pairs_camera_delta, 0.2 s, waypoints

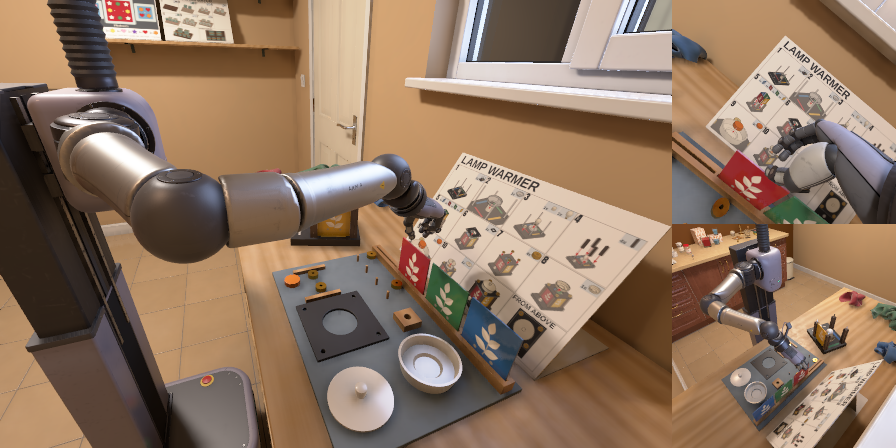R 169 19 629, 2 72 69, 92 -28 26, 15, tips 13 25 104, 20 53 105, 6 53 105, -8 34 56. Base. Camera 458, 2 -88 -47

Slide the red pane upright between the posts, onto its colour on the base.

position x=+0 y=+7 z=+4 rotation rx=+0.0 ry=+0.0 rz=+0.0 grip=-1 thumb thumb_x=+0 thumb_y=-1 thumb_z=+0 index index_x=+0 index_y=+0 index_z=+0 middle middle_x=+0 middle_y=+0 middle_z=+0 ring ring_x=+0 ring_y=+0 ring_z=-1 | base forward=+0 left=+0 turn_left=+0.0
